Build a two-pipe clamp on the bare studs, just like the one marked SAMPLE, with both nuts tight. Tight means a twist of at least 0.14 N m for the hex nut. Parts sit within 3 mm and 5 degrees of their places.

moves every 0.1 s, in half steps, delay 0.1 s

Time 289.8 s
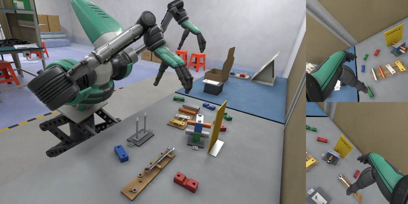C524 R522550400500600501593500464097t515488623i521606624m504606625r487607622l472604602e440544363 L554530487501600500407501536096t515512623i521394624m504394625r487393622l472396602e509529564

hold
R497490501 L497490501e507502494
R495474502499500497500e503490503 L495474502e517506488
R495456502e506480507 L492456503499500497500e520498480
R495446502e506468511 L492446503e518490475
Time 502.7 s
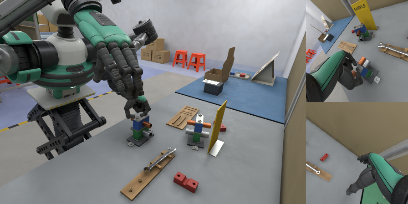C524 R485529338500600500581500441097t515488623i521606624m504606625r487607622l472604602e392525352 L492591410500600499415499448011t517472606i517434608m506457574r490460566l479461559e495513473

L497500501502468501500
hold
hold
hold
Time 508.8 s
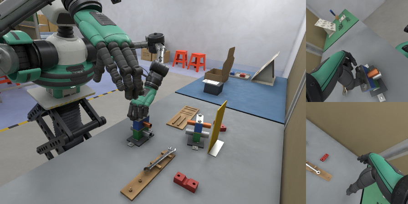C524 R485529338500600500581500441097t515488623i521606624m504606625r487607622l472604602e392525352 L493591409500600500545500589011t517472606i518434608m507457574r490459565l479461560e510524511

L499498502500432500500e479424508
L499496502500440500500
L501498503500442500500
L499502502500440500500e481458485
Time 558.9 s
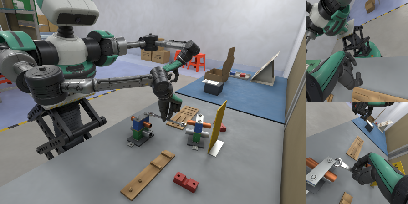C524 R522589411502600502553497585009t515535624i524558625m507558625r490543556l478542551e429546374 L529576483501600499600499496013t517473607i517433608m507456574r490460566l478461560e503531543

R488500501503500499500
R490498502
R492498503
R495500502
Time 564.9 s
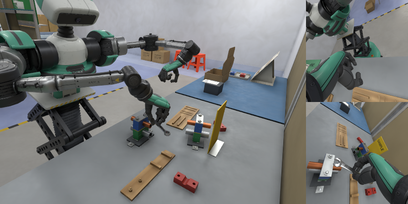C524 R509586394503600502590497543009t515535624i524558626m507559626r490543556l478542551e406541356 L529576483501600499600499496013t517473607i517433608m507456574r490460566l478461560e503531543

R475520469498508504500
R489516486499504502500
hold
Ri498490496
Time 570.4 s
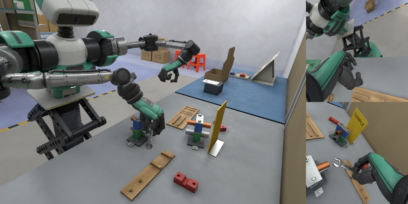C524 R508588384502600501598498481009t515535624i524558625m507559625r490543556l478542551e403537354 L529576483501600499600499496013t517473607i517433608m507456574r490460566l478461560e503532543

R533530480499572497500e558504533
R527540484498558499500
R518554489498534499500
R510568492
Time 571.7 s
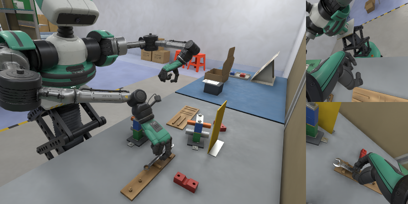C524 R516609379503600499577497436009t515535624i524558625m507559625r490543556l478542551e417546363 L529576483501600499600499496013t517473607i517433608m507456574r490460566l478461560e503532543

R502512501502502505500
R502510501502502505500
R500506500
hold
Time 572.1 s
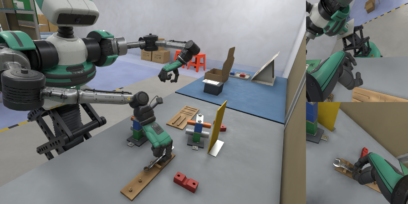C524 R516612379499600501576502435009t515535624i524558625m507559625r490543556l478542551e419546364 L529576483501600499600499496013t517473607i517433608m507456574r490460566l478461560e503532543

hold
hold
Rt502511497i498492498m500495498
Rt501504499i499497499m500498499
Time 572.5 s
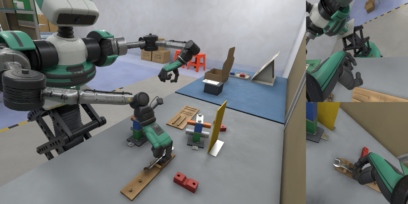C524 R516612379499600501576502435009t515535624i524558625m507559625r490543556l478542551e419546364 L529576483501600499600499496013t517473607i517433608m507456574r490460566l478461560e503532543

Rt500499500i500501500m500501500
Rm500502500
Rt500499500i500502500m500502500
Rt500498500i500502500m500502500
Rt500495500i500506500m500505500r500499502l500499501
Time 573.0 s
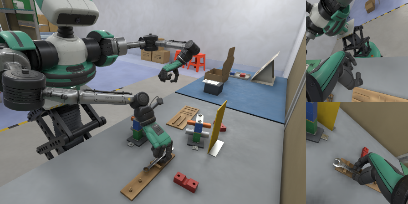C524 R516612379499600501576502435014t515532625i524560626m507561626r490543556l478542551e419546364 L529576483501600499600499496013t517473607i517433608m507456574r490460566l478461560e503532543

Rt500492500i500509500m500508500r501497503
Rr500499506l501498505
Rr500499504l501499503
Rl501499505
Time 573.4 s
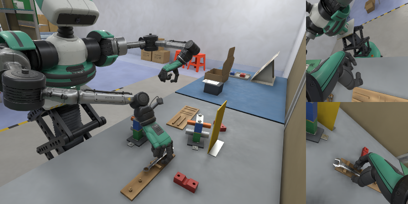C524 R516612379499600501576502435028t515525625i524568626m507568626r490540559l478540553e419546364 L529576483501600499600499496013t517473607i517433608m507456574r490460566l478461560e503532543

Rr500501504l500499504
Rr500501504l500499504
Rl500500502
R500496500r500500502
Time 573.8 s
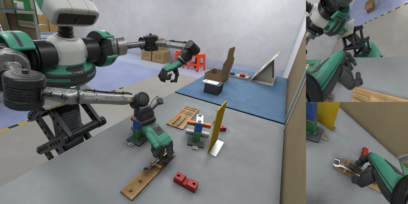C524 R516612379499600501576502435031t515524625i524570626m507569626r490541565l478539559e419546364 L529576483501600499600499496013t517473607i517433608m507456574r490460566l478461560e503532543

R500476500r500499501
R499454502
R499440502
R499436502
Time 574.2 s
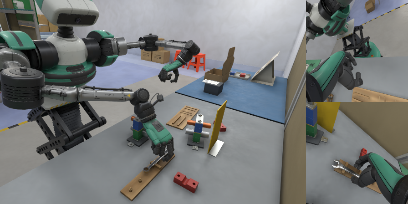C524 R516605379499600501576501435031t515524625i524570626m507569626r490540566l478539559e418543363 L529576483501600499600499496013t517473607i517433608m507456574r490460566l478461560e503532543

R500444500e496470498
R500458500
R498476499
hold
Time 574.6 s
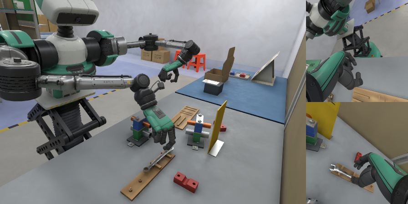C524 R516595379499600501576501435031t515524625i524570626m507569626r490540566l478539559e418538363 L529576483501600499600499496013t517473607i517433608m507456574r490460566l478461560e503531543

hold
hold
hold
R500498500
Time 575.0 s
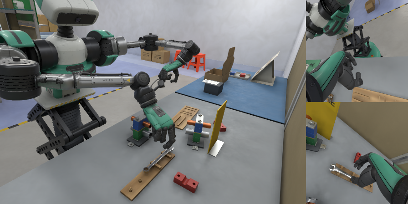C524 R516594379499600501576502435031t515524625i524570626m507569626r490540566l478539559e418538363 L529576483501600499600499496013t517473607i517433608m507456574r490460566l478461560e503531543

hold
hold
hold
hold
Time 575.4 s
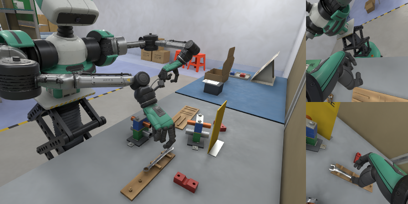C524 R516594379499600501576502435031t515524625i524570626m507569626r490540566l478539559e418538363 L529576483501600499600499496013t517473607i517433608m507456574r490460566l478461560e503531543

hold
hold
hold
hold
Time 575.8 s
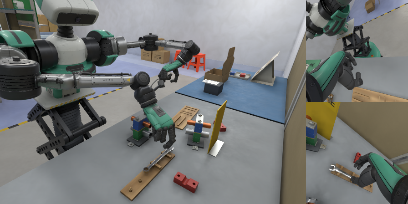C524 R516594379499600501576502435031t515524625i524570626m507569626r490540566l478539559e418538363 L529576483501600499600499496013t517473607i517433608m507456574r490460566l478461560e503531543

done
